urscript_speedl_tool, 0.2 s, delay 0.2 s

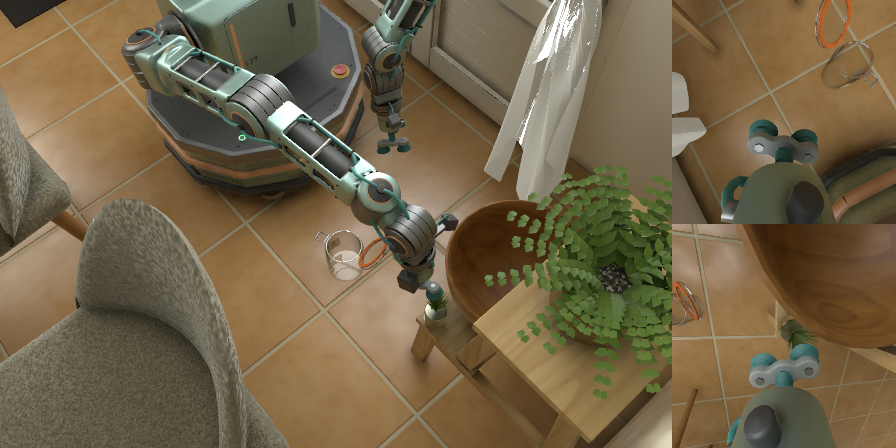R 90 1133 492, 15 98 -11, 83 -19 -53, 40. L 54 1249 896, 12 92 -38, -99 15 5, 40. Camera 1494, -6 87 49, 100 7 0

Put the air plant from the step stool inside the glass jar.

speedl(in_tool([0.000, 0.000, 0.000, 0.00, 0.00, 0.00]), a=5) # right
rq_move(0) # right
speedl(in_tool([0.000, 0.000, 0.000, 0.00, 0.00, 0.00]), a=5) # left
rq_move(0) # left
